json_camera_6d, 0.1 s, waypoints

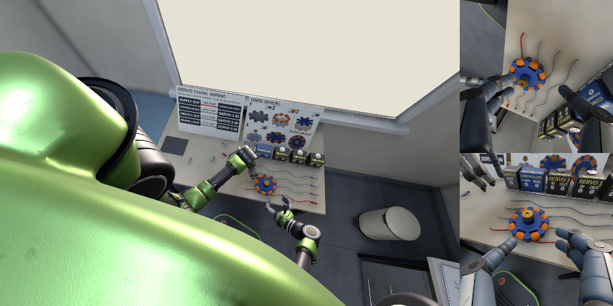R 242 244 902, -6 -49 87, 99 -12 1, 60, tips 0 -39 145, 12 38 146, -12 38 147. L 131 91 945, 30 59 75, -5 -78 63, 70, tips 0 44 145, 12 -43 147, -12 -43 147. Base. Camera 1017, 0 -44 -90
{"right": {"position": [0.242, 0.244, 0.902], "rotation": [-0.102, -0.864, -0.493, 0.993, -0.120, 0.006], "gripper": 0.060, "thumb": [0.000, -0.039, 0.145], "index": [0.012, 0.038, 0.146], "middle": [-0.012, 0.038, 0.147]}, "left": {"position": [0.131, 0.091, 0.945], "rotation": [-0.951, 0.231, 0.204, -0.054, -0.776, 0.629], "gripper": 0.070, "thumb": [0.000, 0.044, 0.145], "index": [0.012, -0.043, 0.147], "middle": [-0.012, -0.043, 0.147]}, "base": [0.000, 0.000, 0.000]}

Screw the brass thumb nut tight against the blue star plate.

{"right": {"position": [0.245, 0.243, 0.900], "rotation": [-0.100, -0.871, -0.482, 0.993, -0.118, 0.007], "gripper": 0.061, "thumb": [0.000, -0.040, 0.145], "index": [0.012, 0.038, 0.146], "middle": [-0.012, 0.038, 0.146]}, "left": {"position": [0.129, 0.089, 0.945], "rotation": [-0.949, 0.237, 0.209, -0.052, -0.772, 0.634], "gripper": 0.070, "thumb": [0.000, 0.044, 0.146], "index": [0.012, -0.043, 0.147], "middle": [-0.012, -0.044, 0.147]}, "base": [0.000, 0.000, 0.000]}
